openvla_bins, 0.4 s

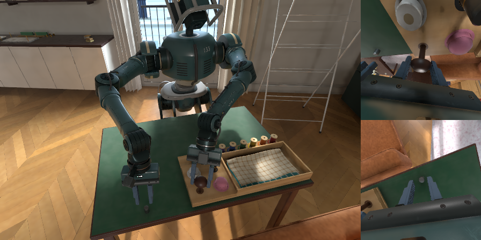R -117 258 650, 4 94 35, -100 6 -6, 32. L 70 213 686, -12 99 12, 97 14 -22, 45. Base. Camera 666, -3 -80 -61

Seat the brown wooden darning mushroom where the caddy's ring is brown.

128 128 128 128 128 128 74 128 131 131 128 128 128 92 128 128 128
